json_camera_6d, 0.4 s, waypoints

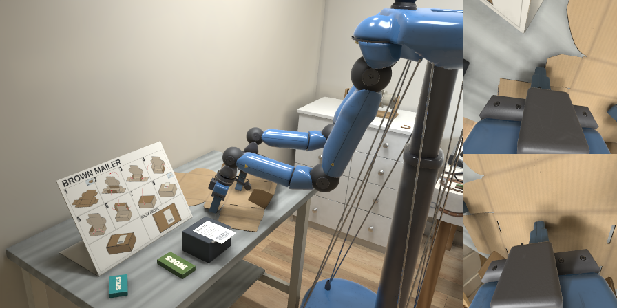R 31 139 1716, -30 95 7, 10 -4 99, 0. L -66 204 1534, -32 86 39, 17 -36 92, 0. Base. Camera 1590, 3 -93 -38
{"right": {"position": [0.031, 0.139, 1.716], "rotation": [-0.948, -0.310, 0.079, 0.097, -0.042, 0.994], "gripper": 0.000}, "left": {"position": [-0.066, 0.204, 1.534], "rotation": [-0.932, -0.361, 0.029, 0.168, -0.359, 0.918], "gripper": 0.000}, "base": [0.000, 0.000, 0.000]}

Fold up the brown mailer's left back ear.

{"right": {"position": [0.031, 0.153, 1.720], "rotation": [-0.949, -0.305, 0.081, 0.098, -0.042, 0.994], "gripper": 0.000}, "left": {"position": [-0.060, 0.167, 1.544], "rotation": [-0.935, -0.354, 0.029, 0.168, -0.370, 0.914], "gripper": 0.000}, "base": [0.000, 0.000, 0.000]}
